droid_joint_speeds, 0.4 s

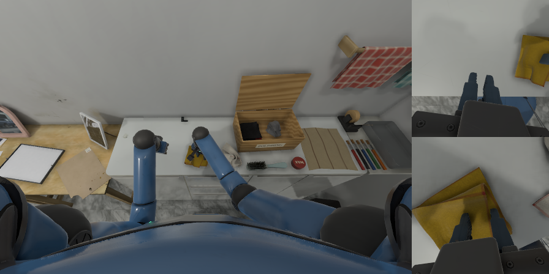R joints -31 18 76 0 -94 55, 483 23 16, 0 -1 -100, -41 -91 0, 33. L joints 0 -3 125 0 -103 -10, 455 217 141, 31 0 -95, -17 -98 -6, 14. Torso joints 717. Base. Head 0 58. Camera 98 0 832, 53 0 -85, 0 -100 0

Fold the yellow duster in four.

[-0.01, -0.01, 0.01, 0.00, 0.00, 0.00, 0.80, 0.00, 0.00, 0.00, 0.00, 0.00, 0.00, 0.86, 0.000, 0.000, 0.000, 0.000, 0.00, 0.00]
